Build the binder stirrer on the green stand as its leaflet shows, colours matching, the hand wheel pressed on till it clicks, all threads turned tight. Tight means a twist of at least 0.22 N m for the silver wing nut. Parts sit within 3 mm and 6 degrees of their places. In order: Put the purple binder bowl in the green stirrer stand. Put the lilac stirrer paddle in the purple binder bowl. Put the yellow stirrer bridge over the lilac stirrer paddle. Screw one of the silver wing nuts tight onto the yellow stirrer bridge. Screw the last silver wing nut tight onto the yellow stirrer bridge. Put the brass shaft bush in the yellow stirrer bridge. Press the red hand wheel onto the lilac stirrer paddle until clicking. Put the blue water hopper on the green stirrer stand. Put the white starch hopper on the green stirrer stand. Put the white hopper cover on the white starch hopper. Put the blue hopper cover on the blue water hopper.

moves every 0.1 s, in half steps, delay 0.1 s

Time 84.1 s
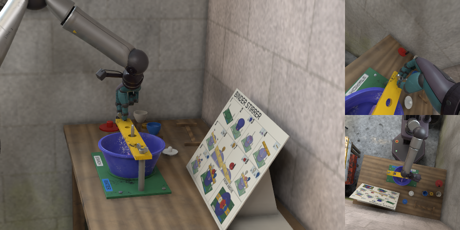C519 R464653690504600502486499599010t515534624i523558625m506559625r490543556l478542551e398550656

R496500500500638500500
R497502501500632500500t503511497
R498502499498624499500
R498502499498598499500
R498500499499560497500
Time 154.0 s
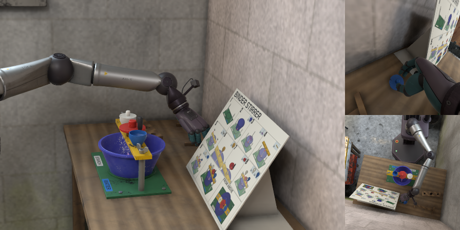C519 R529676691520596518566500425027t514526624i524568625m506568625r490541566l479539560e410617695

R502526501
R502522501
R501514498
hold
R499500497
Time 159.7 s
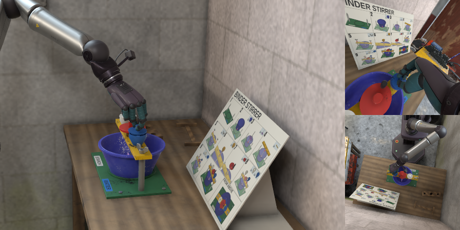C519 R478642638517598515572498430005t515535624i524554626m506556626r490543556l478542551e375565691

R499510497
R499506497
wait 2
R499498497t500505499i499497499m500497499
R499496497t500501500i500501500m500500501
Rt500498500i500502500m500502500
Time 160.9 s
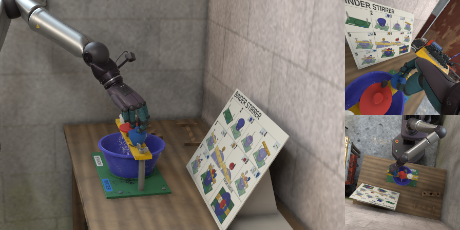C519 R478643639516598515572498430028t515524625i524567625m506568625r490542559l478540553e376565691

R497488496t500493500i500509500m500509500r500498504l501499504
R495470496501500498500t500486500i500514500m500514500r500499505l501499504
R490446493505500494500t500487500
R480424490515500487500e454456471
R461412483522498482500r500500501l500500501
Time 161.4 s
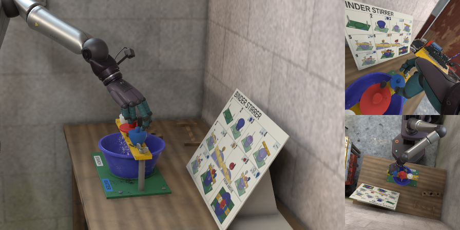C519 R477637638518597516572498430053t515513624i524581625m506581625r490540565l479539559e372561689

R439412479527498477500
R422426473527498476500
R416446472526500479500
R424466474521500484500
R437478478517500488500
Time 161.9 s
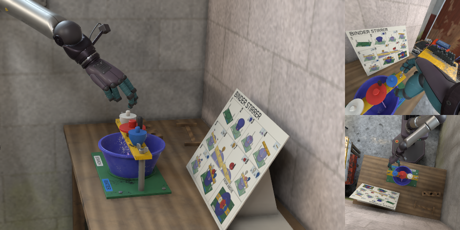C519 R464620634533588534572499431056t515511624i524582625m506582625r490540566l479539560e350547673

R456486485512500490500
R476492490
hold
hold
hold
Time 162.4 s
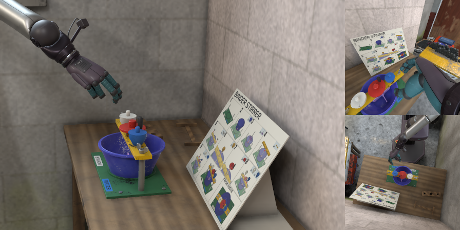C519 R457618632538584539572500430056t515511624i524582625m506582625r490540566l479539560e344545669

hold
hold
hold
hold
hold
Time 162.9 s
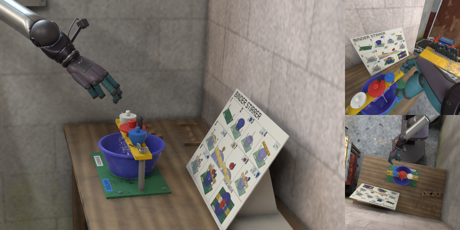C519 R457618632538584539572500431056t515511624i524582625m506582625r490540566l479539560e344545669

hold
hold
hold
hold
hold
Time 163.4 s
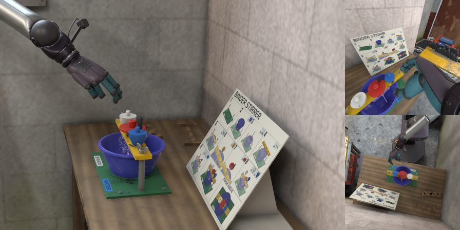C519 R457618632538584539572500431056t515511624i524582625m506582625r490540566l479539560e344545669

done
